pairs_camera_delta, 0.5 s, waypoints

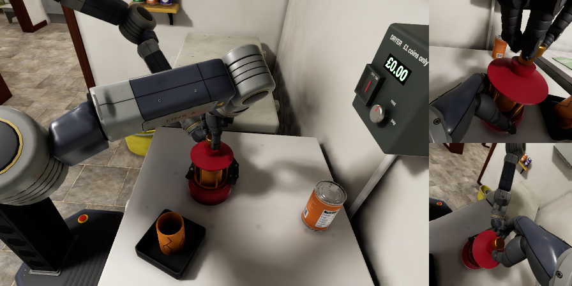R -6 -12 577, -5 75 66, -23 -65 72, 33, tips 15 23 124, 24 71 125, 6 71 125, -10 41 64, -21 39 57. L -9 92 678, -11 98 -15, -99 -10 3, 96, tips 16 13 123, 21 -101 125, 5 -108 125, -12 -105 122, -28 -97 106. Base. Camera 556, 5 -75 -66

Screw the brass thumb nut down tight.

R: position x=+2 y=-3 z=+1 rotation rx=+1.9 ry=-29.4 rz=-25.9 grip=-8 thumb thumb_x=+0 thumb_y=+4 thumb_z=+0 index index_x=+0 index_y=-4 index_z=+0 middle middle_x=+0 middle_y=-5 middle_z=+0 ring ring_x=+0 ring_y=+0 ring_z=+2 little little_x=+0 little_y=+0 little_z=+2 | L: position x=-1 y=+1 z=+2 rotation rx=+0.1 ry=+0.5 rz=-0.3 grip=-8 thumb thumb_x=-7 thumb_y=-21 thumb_z=+4 index index_x=+0 index_y=+11 index_z=+2 middle middle_x=+0 middle_y=+13 middle_z=+2 ring ring_x=+0 ring_y=+5 ring_z=+1 | base forward=+0 left=+0 turn_left=+0.0
